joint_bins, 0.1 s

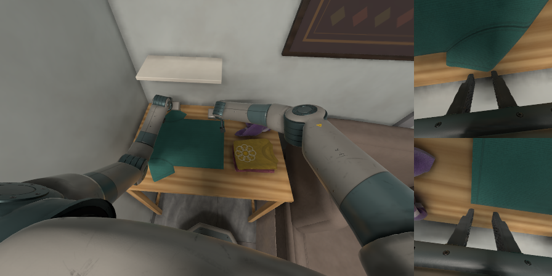R joints 72 -4 -112 56 -134 48 -103, 780 107 52, 57 10 -82, -17 98 0, 40. L joints 28 16 -3 72 9 -59 9, 803 405 45, 65 11 -75, -17 99 0, 37. Torso joints 827. Base. Head 14 54. Camera 127 20 762, 56 14 -81, 25 -97 0

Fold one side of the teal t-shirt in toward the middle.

127 127 128 124 128 126 126 80 129 128 128 124 128 131 127 74 128 128 128 128 128 128
